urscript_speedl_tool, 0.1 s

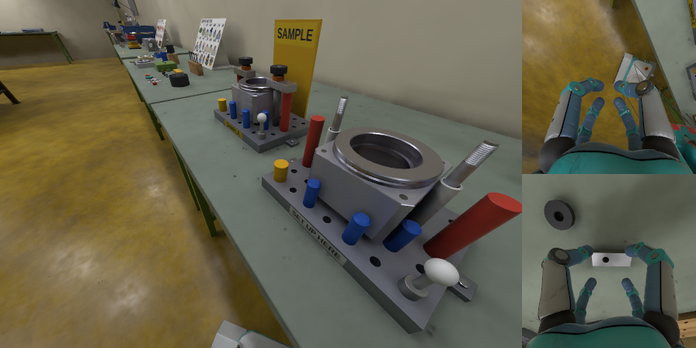R 487 169 181, 0 100 -1, -51 0 -86, 62, tips 0 -37 123, 38 0 123, 0 38 123, -37 0 123. L -349 -77 278, 0 100 1, 72 0 70, 24, tips 0 19 123, 19 0 123, 0 -19 123, -19 0 124. Base. Camera 1032, 0 66 75, 100 0 0

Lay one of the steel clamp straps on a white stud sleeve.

speedl(in_tool([-0.017, -0.011, 0.079, -0.01, 0.00, 0.08]), a=5) # right
rq_move(130) # right
set_thumb([0.000, 0.000, 0.000]) # right
set_index([0.000, 0.000, 0.000]) # right
set_middle([0.000, 0.000, 0.000]) # right
set_ring([0.000, 0.000, 0.000]) # right
speedl(in_tool([0.000, 0.000, 0.000, 0.00, 0.00, 0.00]), a=5) # left
rq_move(205) # left
set_thumb([0.000, 0.000, 0.000]) # left
set_index([0.000, 0.000, 0.000]) # left
set_middle([0.000, 0.000, 0.000]) # left
set_ring([0.000, 0.000, 0.000]) # left
set_base([0.000, 0.000, 0.00])
